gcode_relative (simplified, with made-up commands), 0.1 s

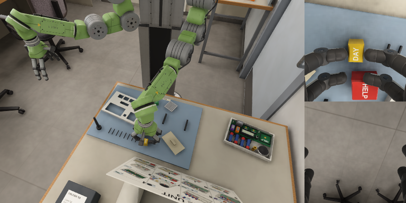R 336 -522 946, 0 0 -100, 99 11 0, 126, tips 18 -74 147, 18 74 147, -18 74 147, -18 -74 147. L 577 45 826, 0 0 -100, -3 -100 0, 20, tips 18 18 130, 18 -18 130, -18 -19 130, -18 19 130. Base. Camera 922 140 1579, -59 -12 -80, -19 98 0

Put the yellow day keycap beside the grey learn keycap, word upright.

T2 G91 G1 X0.0 Y0.0 Z0.0 A0.0 B0.0 C0.0 S8.7
T2 M100 (thumb) 0.0 -1.9 -1.0
T2 M100 (index) 0.0 3.0 -2.0
T2 M100 (middle) 0.0 3.2 -2.0
T2 M100 (ring) 0.0 -3.0 -2.0
